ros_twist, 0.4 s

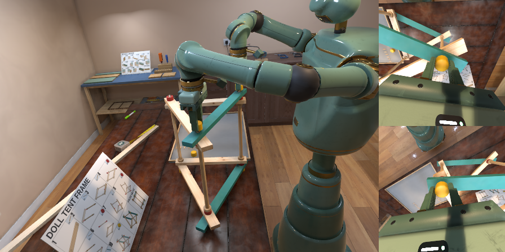R 391 39 452, 0 0 -100, 24 97 0, 31. L 536 357 451, 0 0 -100, 24 97 0, 31. Base. Camera 430 1043 825, 17 -86 -48, -99 -12 -12

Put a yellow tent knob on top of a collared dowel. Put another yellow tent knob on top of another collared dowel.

right_twist: {linear: {x: 0.001, y: 0.000, z: -0.012}, angular: {x: 0.00, y: 0.00, z: 0.00}}
right_gripper: {position: 0.000}
left_twist: {linear: {x: -0.001, y: -0.001, z: -0.009}, angular: {x: 0.00, y: 0.00, z: 0.00}}
left_gripper: {position: 0.022}
cmd_vel: {linear: {x: 0.000, y: 0.000}, angular: {z: 0.000}}
